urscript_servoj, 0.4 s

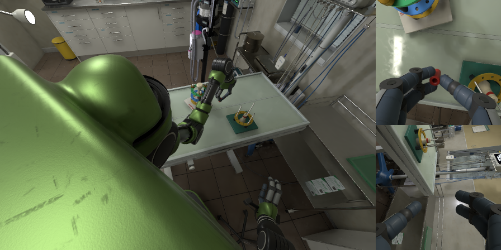R joints -25 -35 144 0 -68 1, 408 -72 197, 90 40 -17, 16 7 99, 49, tips 0 -34 145, 12 33 146, -12 33 146. L joints 22 31 96 23 -99 145, 612 402 201, -8 4 -100, 92 -37 -9, 3, tips 0 9 145, 12 -13 147, -12 -8 146. Torso joints 655. Base. Head 52 57. Camera 76 56 812, 34 43 -84, 79 -62 0
servoj([-0.4315, -0.6177, 2.5083, -0.0037, -1.1872, 0.0115]) # right
rq_move(155) # right
set_thumb([0.000, -0.034, 0.145]) # right
set_index([0.012, 0.033, 0.146]) # right
set_middle([-0.012, 0.033, 0.146]) # right
servoj([0.3881, 0.5356, 1.6702, 0.4069, -1.7248, 2.5309]) # left
rq_move(249) # left
set_thumb([0.000, 0.009, 0.145]) # left
set_index([0.012, -0.013, 0.147]) # left
set_middle([-0.012, -0.008, 0.146]) # left
set_torso([0.655])
set_base([0.000, 0.000, 0.0000])
set_head([0.9065, 0.9873])

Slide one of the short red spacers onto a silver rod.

servoj([-0.4316, -0.6187, 2.5089, -0.0032, -1.1865, 0.0110]) # right
servoj([0.2299, 0.7263, 1.3638, 0.4729, -1.6784, 2.3612]) # left
rq_move(255) # left
set_thumb([0.000, 0.004, 0.143]) # left
set_index([0.012, -0.007, 0.146]) # left
set_middle([-0.012, -0.004, 0.145]) # left
set_base([0.000, 0.000, 0.0003])
